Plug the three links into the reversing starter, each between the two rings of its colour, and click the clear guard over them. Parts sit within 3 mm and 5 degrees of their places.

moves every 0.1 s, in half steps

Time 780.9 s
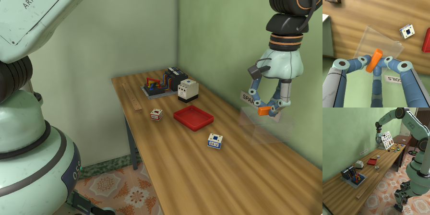C531 R565569361501600499498501600008t500481646i507505643m495506645e485477354

R437480607499528502500
R435496611501528503500
R432500612501528503500
R432500612499528502500i493489494m509484491
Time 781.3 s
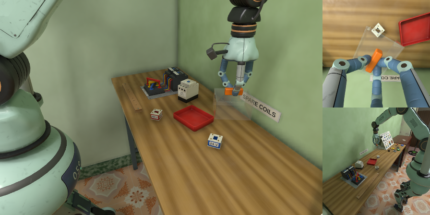C531 R551568385500600498519502598008t500481646i507505643m494505645e476469364

R432500612499528502500
R432500612502528501500
R433500610502528501500
R433498610501528503500i494490495m508484491
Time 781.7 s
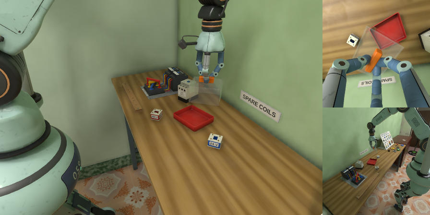C531 R537568410499600498539502592008t500480646i507505644m494505645e469465373

R433500610499528502500
R432500612499528502500
R432500612501528503500
R433500610502528501500t500518491i495490495m507484491
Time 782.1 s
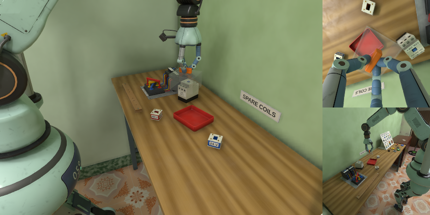C531 R522568434498600498558503581008t500480646i507504644m494504645e465466384

R433498610500528500500
R433498610499528502500
R435500611502528501500
R432500612502528501500i496489495
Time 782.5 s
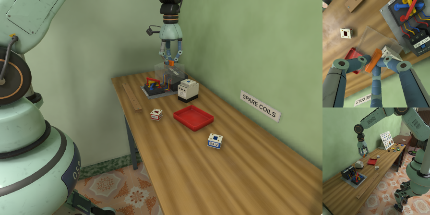C531 R508568459498600498574503567008t500480646i507504644m494504645e460470396

R433500610501528503500
R435502606499526502500
R440506600500526500500
R447514586502528501500i497489496m507485492
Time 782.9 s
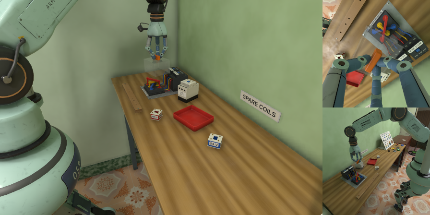C531 R494569482497600498586504550008t500480646i507504644m494504645e455479410

R458528568502528501500
R474538545500524500500
R486540524500518500500
R496530509502510501500
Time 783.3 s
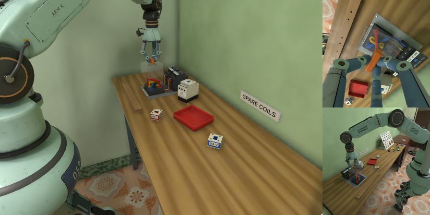C531 R489577491496600498593504536008t500480646i508504644m494504645e454488418

R499520502t500519490i497489495
R501510498
hold
hold
hold
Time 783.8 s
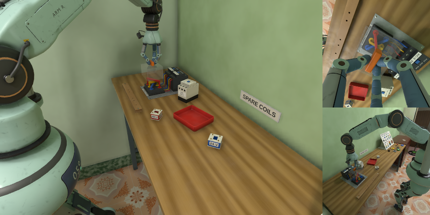C531 R489579491496600499594504535008t500480646i508504644m494504645e454488418

R504512500502504501500
R506524501504508500500
R504530500
R500530500
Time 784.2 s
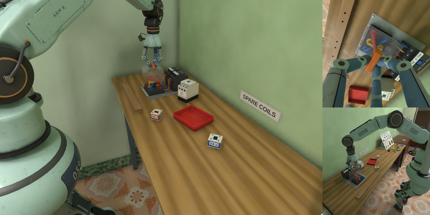C531 R490583491496600501595504532008t500480646i508504644m494504645e455489418

R500530500
R500530500
R500526500
R500522500
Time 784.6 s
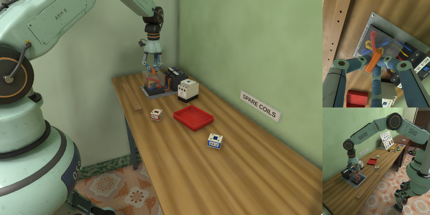C531 R490590491496600501595504532008t500480646i508504644m494504645e456492419

R500516500
R500510500
R500508500
R500506500
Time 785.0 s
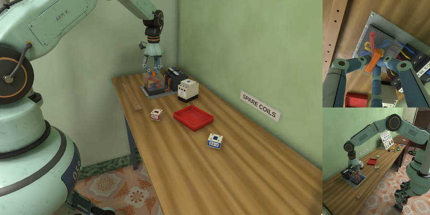C531 R490593491496600501595504532008t500480646i508504644m494504645e456494420

R500504500
hold
hold
hold
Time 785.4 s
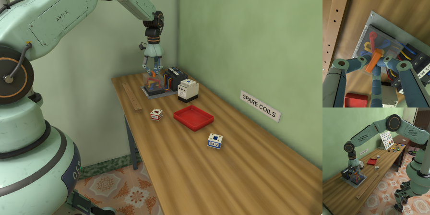C531 R490593491496600501595504532008t500480646i508504644m494504645e456494420

R500508500
R500520500
R500526500
R500528500
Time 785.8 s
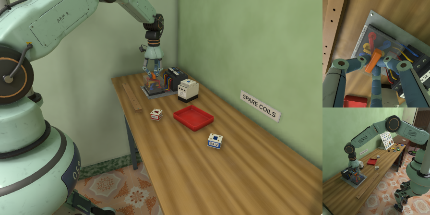C531 R490596491496600501595503532008t500480646i508504643m494504645e456495421

R501534498t500520490i498489496m506486493
R500542500t500517493i487493491m515491489
R500542500
R502538501
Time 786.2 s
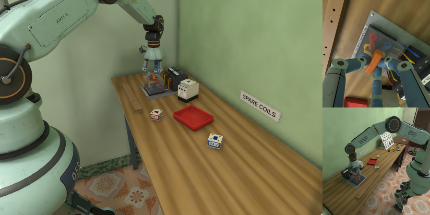C531 R489597491495600501595504532007t500481644i507505643m496505644e457497421

R502528501
R502518501498500499500
R502508501
R502502501
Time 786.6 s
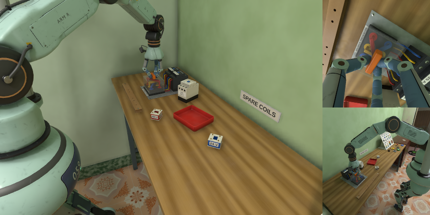C531 R489597491495600500595505532007t500481645i507505643m496506644e457496421

R502502501
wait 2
Rt500508497i494495496m507494495
R504502502t500500499i499500500m501500500
R504500502t500498500i502501500m498501500
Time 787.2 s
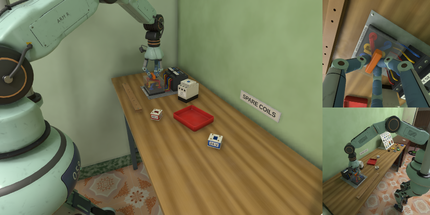C531 R489597491495600500595504532010t500479646i507506644m495506645e457496421

R502500501t500496500i504502500m497502500
R500498500t500490500i512506501m485508500
R500494500t500476500i523513503m474513502
R500484500t500477500i525514503m472514502
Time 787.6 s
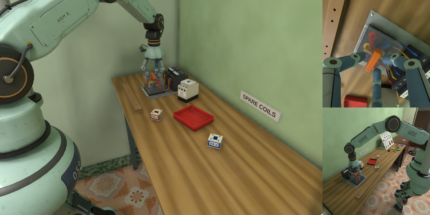C531 R490596491496600501595504532045t500462646i523514646m477515646e457496421

R500470500t500488500i519510501
R497448496i511505500m489505500
R495430491i505502500
R486420473
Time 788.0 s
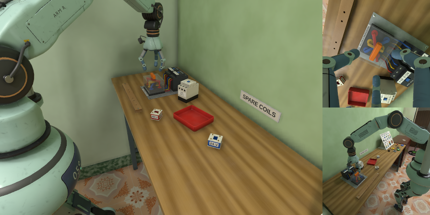C531 R489583489496600501595504532071t500455646i537521646m462522646e455489418

R478418458
R472428448i501501500
R472446448
R476460457
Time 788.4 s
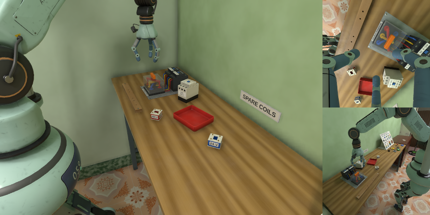C531 R483569479496600501595503532072t500455646i538522646m462522646e450473408

R483472467
R489486481
hold
hold
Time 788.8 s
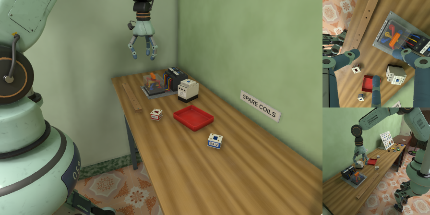C531 R481566475496600501595504532072t500455646i538522646m462522646e448468403

hold
hold
hold
hold
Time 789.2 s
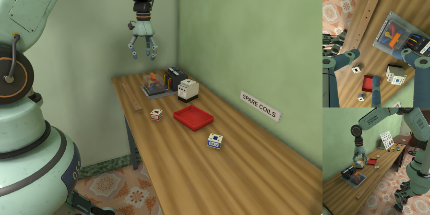C531 R481566475496600501595504532072t500455646i538522646m462522646e449468404

hold
hold
hold
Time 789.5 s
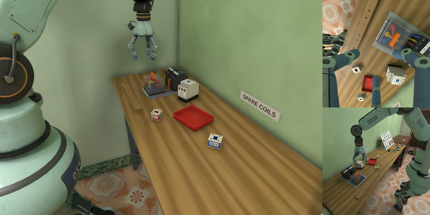C531 R481566475496600501595504532072t500455646i538522646m462522646e449469404

hold
hold
hold
hold
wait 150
done
